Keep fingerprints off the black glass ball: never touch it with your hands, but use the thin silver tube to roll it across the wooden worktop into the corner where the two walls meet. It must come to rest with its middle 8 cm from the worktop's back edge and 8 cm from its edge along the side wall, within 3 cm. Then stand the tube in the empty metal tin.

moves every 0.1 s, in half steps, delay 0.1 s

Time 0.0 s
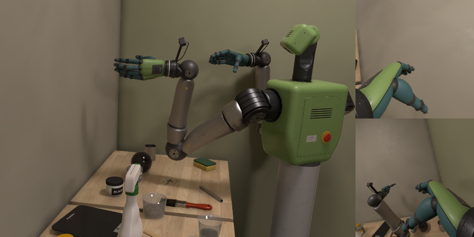C513 R552530652443539428419458541096t515488623i521606624m504606625r487607622l472604602e614606674 L457528590416490553553487584096t515512623i521394624m504394625r487393622l472396602e507614604

hold
L500498502498500500500
L501492508492504503500
L501482522484508504500
L501472536473512508500
L505462552459516512500
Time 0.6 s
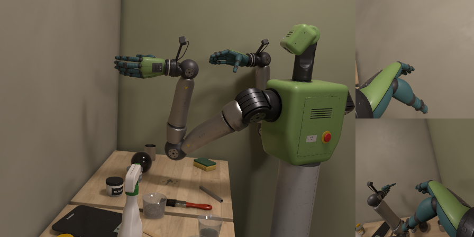C513 R552530652443539428419458541096t515488623i521606624m504606625r487607622l472604602e614606674 L457526593418493557557496582096t515512623i521394624m504394625r487393622l472396602e505612601

L511458565450520515500
L515460579438524519500e464472445
L519466588428526520500e460466435
L521478594418528522500e462456431
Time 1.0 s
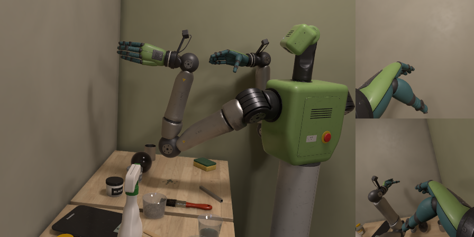C513 R552530652443539428419458541096t515488623i521606624m504606625r487607622l472604602e614606674 L460518609428509569567535566096t515512623i521394624m504394625r487393622l472396602e497606590

L526494599409528525500e463450426
L526514599401530526500e466444420
L525536587398528523500e470438419
L521554574396528521500e476430417
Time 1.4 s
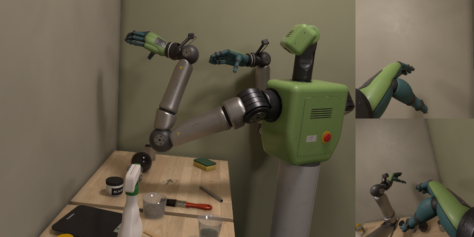C513 R552530652443539428419458541096t515488623i521606624m504606625r487607622l472604602e614606674 L466520629437545563565575510096t515512623i521394624m504394625r487393622l472396602e489593573

L516570556396530519500e482428418
L509582537395530517500e490424417
L504588516401528512500e497422422
L501588494406528505500e504422427
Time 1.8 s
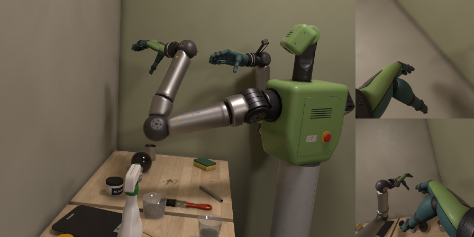C513 R552530652443539428419458541096t515488623i521606624m504606625r487607622l472604602e614606674 L469536639439574528549564441096t515512623i521394624m504394625r487393622l472396602e487577556

L497584476411526500500e509424432
L495576464421524497500e514428439
L496568456430522492500e516434445
L497556452442518488500
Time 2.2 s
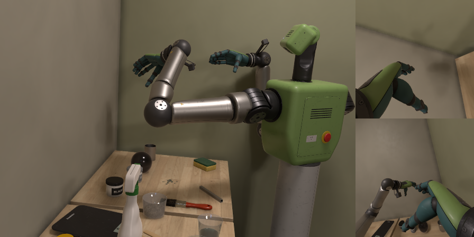C513 R552530652443539428419458541096t515488623i521606624m504606625r487607622l472604602e614606674 L468554631440579489534513407096t515512623i521394624m504394625r487393622l472396602e489561542

L498542454452516489500
L498534458460514489500
L501524464470510490500
L500516472481506493500
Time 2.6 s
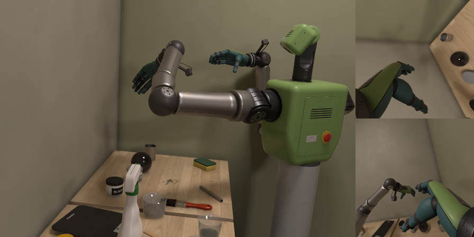C513 R552530652443539428419458541096t515488623i521606624m504606625r487607622l472604602e614606674 L468563621443576469522478405096t515512623i521394624m504394625r487393622l472396602e493552536

L500510486489504495500
L499504494
hold
L500498500
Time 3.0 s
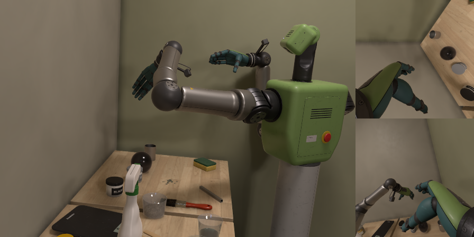C513 R552530652443539428419458541096t515488623i521606624m504606625r487607622l472604602e614606674 L468565618445575465519470407096t515512623i521394624m504394625r487393622l472396602e494549534

hold
Lt500498501i500502501m500502500r500502500l500501501
L506506497500502498500t500493501i500507501m500508500r500508500l500505503
L515512494501506496500t500489501i500511501m500512500r500512500l500508504
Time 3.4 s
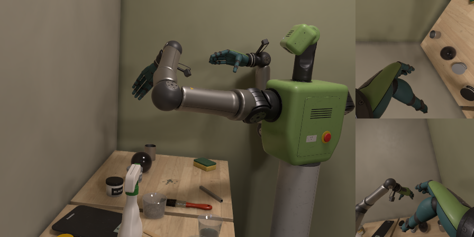C513 R552530652443539428419458541096t515488623i521606624m504606625r487607622l472604602e614606674 L468565618445576465518470406096t515509624i521398625m504397625r488397622l472397603e495549533

L528524486503514490500t500487500i500513500m500512500r500512500l501508504
L540536480502518486500t500488500i500511500m500512500r500512500l501508504
L549546475503524481500t500488500i500511500m500512500r500512500l500508503
L559554472505528477500t500486500i500512500m500512500r500512500l500510502
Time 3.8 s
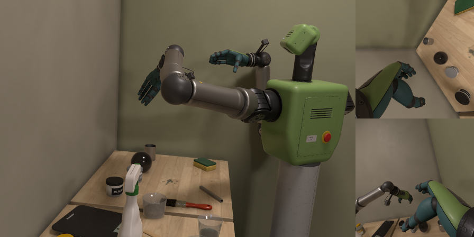C513 R552530652443539428419458541096t515488623i521606624m504606625r487607622l472604602e614606674 L476573614448581473503470405064t515493624i521414626m504413625r488413622l473409608e504541522

L562558469505530477500t500487500i500511500m500512500r500512500l500512501
L562560469505530477500t500490500i500512500m500512500r500512500l500512500
L561560471505530477500t500491500i500507500m500510500r500510500l500511500
L561560471505530477500t500498500i500506500m500505500r500505500l500504500
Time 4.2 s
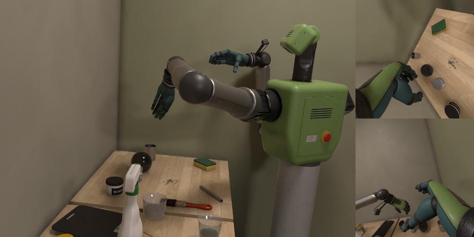C513 R553530652443539428419458541096t515488623i521606624m504606625r487607622l472604602e614606674 L490586608458590487477475406035t515479624i521428626m504429625r488428622l472424609e517539510

L561560471503530477500t500498500m500503500r500503500l500504500
L559562472503528477500m500501500l500503500
L559562473503528477500t501490498i500505499m500504499
L559564473503530477500t500497500i500501500m500501500
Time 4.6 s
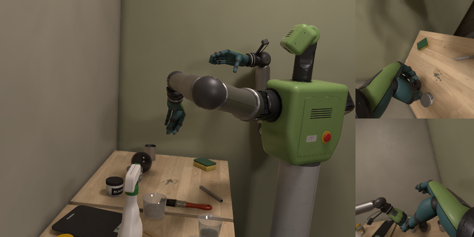C513 R552530652443539428419458541096t515488623i521606624m504606625r487607622l472604602e614606674 L504600602472596497453483413028t515475624i521432625m504432625r488431622l472429609e525541503

L559564472505530477500t500494499i500504499m500502500
L561568471505530477500t499503501i500498500m500499500
L559568473503530477500m500499500
L559568473503530477500
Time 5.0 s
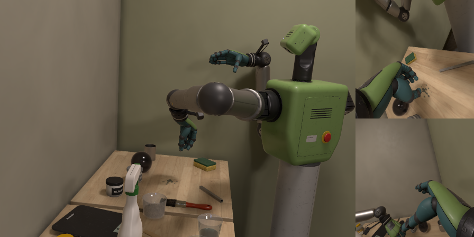C513 R553530652443539428419458541096t515488623i521606624m504606625r487607622l472604602e614606674 L518614597489599505433496426026t515474624i521432625m504432625r488431622l472429609e527545501

L559568473503530477500
L559570473503530479500
L551564477503528481500
L546554479502524484500
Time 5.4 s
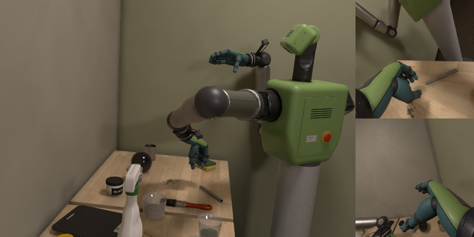C513 R552530652443539428419458541096t515488623i521606624m504606625r487607622l472604602e614606674 L531629591506600508419509443028t515475625i521432625m504432625r488431622l472429609e523548503

L532538485500516488500
L521526491501510492500
L509512495
L504502497500502498500
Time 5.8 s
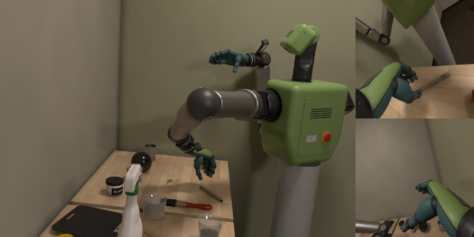C513 R552530652443539428419458541096t515488623i521606624m504606625r487607622l472604602e614606674 L536635589513599508415515450028t515475625i521432625m504432625r488431622l472429609e520549505

L500500500
hold
hold
L502504502498500502500
